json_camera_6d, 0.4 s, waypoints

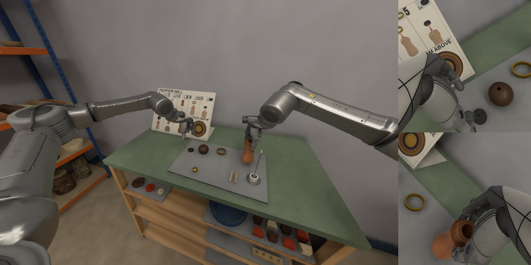R 230 50 595, 0 87 50, 11 -50 86, 45, tips 14 20 134, 26 81 136, 7 82 136, -11 45 61. L -47 23 690, 20 88 42, -45 47 -76, 24, tips 15 -22 122, 17 -79 124, 7 -47 80, -11 -43 71. Base. Head 17 30. Camera 462, 0 -87 -50
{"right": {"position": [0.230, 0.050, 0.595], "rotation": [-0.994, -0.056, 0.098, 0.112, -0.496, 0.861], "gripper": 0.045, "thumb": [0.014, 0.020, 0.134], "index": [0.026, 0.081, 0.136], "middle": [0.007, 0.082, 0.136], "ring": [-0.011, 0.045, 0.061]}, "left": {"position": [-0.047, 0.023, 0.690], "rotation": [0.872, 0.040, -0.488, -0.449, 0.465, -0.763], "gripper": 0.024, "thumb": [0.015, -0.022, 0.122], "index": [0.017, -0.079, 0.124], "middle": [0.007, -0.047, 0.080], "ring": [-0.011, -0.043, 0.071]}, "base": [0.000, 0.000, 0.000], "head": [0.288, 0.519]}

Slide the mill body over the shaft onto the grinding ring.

{"right": {"position": [0.228, -0.017, 0.541], "rotation": [-0.994, -0.056, 0.097, 0.112, -0.496, 0.861], "gripper": 0.030, "thumb": [0.015, 0.037, 0.131], "index": [0.025, 0.073, 0.134], "middle": [0.007, 0.073, 0.133], "ring": [-0.011, 0.046, 0.061]}, "left": {"position": [-0.047, 0.022, 0.690], "rotation": [0.872, 0.040, -0.488, -0.449, 0.466, -0.763], "gripper": 0.024, "thumb": [0.015, -0.022, 0.122], "index": [0.017, -0.080, 0.124], "middle": [0.007, -0.047, 0.080], "ring": [-0.011, -0.043, 0.071]}, "base": [0.000, 0.000, 0.000], "head": [0.288, 0.519]}
